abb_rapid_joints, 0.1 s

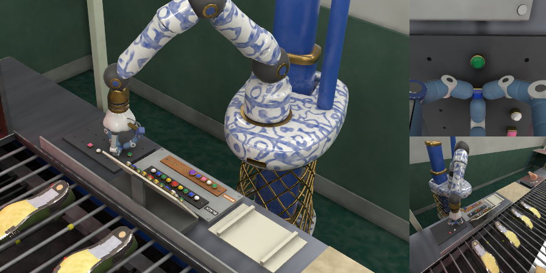R joints 27 38 -27 108 21 39 -18, 351 -345 6, -3 -4 -100, 67 -74 1, 12, tips 0 -15 133, 12 8 133, -10 6 132. Torso joints 465. Base. Camera 1563 471 1068, -75 -34 -57, -42 91 2
MoveAbsJ [27.3,37.7,-26.8,107.7,21.4,38.9,-18.1], vmax, fine, tool0;
g_MoveTo 11.5;
Set_thumb [0.0,-14.7,132.6];
Set_index [12.2,7.6,132.7];
Set_middle [-10.4,6.2,132.1];
Set_torso [465.0];
Set_base [0.0,0.0,0.0];

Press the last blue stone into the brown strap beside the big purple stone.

MoveAbsJ [26.0,35.6,-27.8,108.2,20.3,40.4,-17.0], vmax, fine, tool0;
g_MoveTo 0.0;
Set_thumb [0.0,-10.3,130.1];
Set_index [5.7,3.1,128.2];
Set_middle [-5.4,2.7,128.6];
